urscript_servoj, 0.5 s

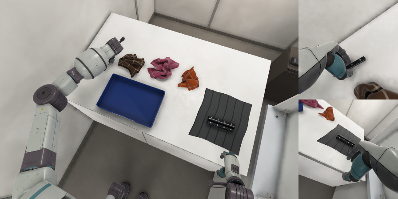R joints 29 37 16 135 40 -98 16, 552 -387 894, 0 1 -100, 100 0 0, 56, tips 21 20 154, 30 96 155, 6 97 154. L joints 102 43 -76 61 43 -98 109, 881 533 828, -1 0 -100, 6 -100 0, 29, tips 21 -33 153, 30 -82 154, 6 -83 155. Torso joints 405. Base. Camera 404 -83 1847, 30 20 -93, 45 -89 -4
servoj([0.5139, 0.6482, 0.2844, 2.3606, 0.6937, -1.7021, 0.2806]) # right
rq_move(134) # right
set_thumb([0.021, 0.020, 0.154]) # right
set_index([0.030, 0.096, 0.155]) # right
set_middle([0.006, 0.097, 0.154]) # right
servoj([1.7749, 0.7444, -1.3297, 1.0577, 0.7552, -1.7133, 1.9071]) # left
rq_move(193) # left
set_thumb([0.021, -0.033, 0.153]) # left
set_index([0.030, -0.082, 0.154]) # left
set_middle([0.006, -0.083, 0.155]) # left
set_torso([0.405])
set_base([0.000, 0.000, 0.0000])

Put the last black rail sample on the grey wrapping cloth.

servoj([0.5164, 0.6485, 0.2814, 2.3592, 0.6926, -1.7028, 0.2815]) # right
set_index([0.029, 0.096, 0.155]) # right
servoj([1.7787, 0.7420, -1.3534, 1.0480, 0.7688, -1.6970, 1.9157]) # left
rq_move(192) # left
set_index([0.029, -0.083, 0.154]) # left
set_middle([0.006, -0.083, 0.154]) # left
set_base([0.000, 0.000, 0.0001])
